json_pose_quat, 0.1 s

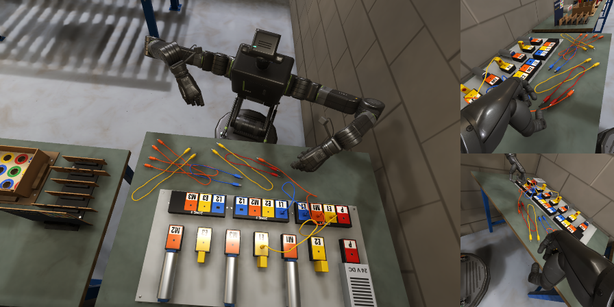R 421 -204 985, -19 18 -96, 71 71 0, 12, tips 17 28 106, 17 66 108, 6 44 74, -10 40 66, -21 39 59. L 529 271 933, -16 -36 -92, -91 42 0, 12, tips 18 -28 106, 17 -66 108, 6 -43 74, -10 -40 66, -21 -39 59. Base. Camera 1027 82 1742, -47 -9 -88, -32 94 8
{"right": {"position": [0.421, -0.204, 0.985], "rotation": [0.124, -0.378, -0.916, -0.050], "gripper": 0.012, "thumb": [0.017, 0.028, 0.106], "index": [0.017, 0.066, 0.108], "middle": [0.006, 0.044, 0.074], "ring": [-0.010, 0.040, 0.066], "little": [-0.021, 0.039, 0.059]}, "left": {"position": [0.529, 0.271, 0.933], "rotation": [0.168, 0.529, -0.825, 0.107], "gripper": 0.012, "thumb": [0.018, -0.028, 0.106], "index": [0.017, -0.066, 0.108], "middle": [0.006, -0.043, 0.074], "ring": [-0.010, -0.040, 0.066], "little": [-0.021, -0.039, 0.059]}, "base": [0.000, 0.000, 0.000]}

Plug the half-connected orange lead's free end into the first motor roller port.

{"right": {"thumb": [0.017, 0.027, 0.106], "index": [0.017, 0.066, 0.107], "middle": [0.005, 0.043, 0.075], "little": [-0.021, 0.040, 0.059]}, "left": {"position": [0.525, 0.218, 0.915], "rotation": [0.182, 0.579, -0.784, 0.135], "index": [0.018, -0.066, 0.108], "middle": [0.006, -0.043, 0.075], "ring": [-0.010, -0.040, 0.065]}}
